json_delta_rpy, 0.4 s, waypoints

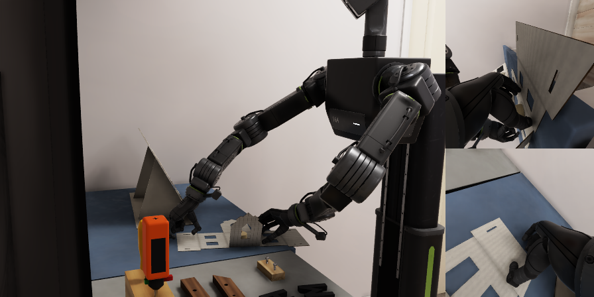R 588 -73 11, -10 -1 -99, 99 14 -10, 31, tips 13 9 91, 13 69 92, 5 36 63, -8 34 56, -18 33 50. L 362 -25 10, 76 -9 -64, 6 100 -7, 55, tips 9 -7 104, 15 -74 105, 3 -74 105, -10 -76 102, -23 -77 91. Base. Camera 792 1138 487, -25 -95 -17, -97 25 1

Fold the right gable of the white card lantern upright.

{"right": {"position": {"x": -1.6, "y": 2.0, "z": -12.2}, "rotation": {"roll": 0.0, "pitch": -0.1, "yaw": 0.0}, "thumb": {"thumb_x": -0.4, "thumb_y": -0.1, "thumb_z": 0.3}, "index": {"index_x": -0.4, "index_y": -0.4, "index_z": 0.0}, "middle": {"middle_x": 0.0, "middle_y": 0.0, "middle_z": 0.1}, "ring": {"ring_x": 0.0, "ring_y": 0.1, "ring_z": 0.1}, "little": {"little_x": -0.6, "little_y": 0.0, "little_z": -0.1}}, "left": {"position": {"x": 1.6, "y": 1.3, "z": -4.9}, "rotation": {"roll": 0.7, "pitch": 0.3, "yaw": 0.3}, "grip": 0.70, "thumb": {"thumb_x": 3.9, "thumb_y": 2.0, "thumb_z": 0.8}, "index": {"index_x": 3.0, "index_y": 0.9, "index_z": 0.0}, "middle": {"middle_x": 0.0, "middle_y": 0.3, "middle_z": 0.0}, "ring": {"ring_x": 0.0, "ring_y": 0.2, "ring_z": 0.0}, "little": {"little_x": 0.0, "little_y": 0.1, "little_z": 0.2}}, "base": {"forward": 0.1, "left": 0.1, "turn_left": 0.0}}
